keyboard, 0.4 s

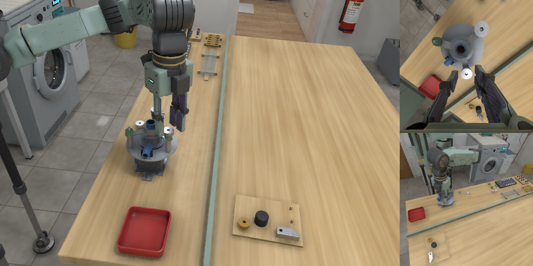R -43 417 575, 0 100 0, 76 0 66, 35. Camera 1413, 4 60 80, 100 -6 0

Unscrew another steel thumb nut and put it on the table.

> f7 s1 x35
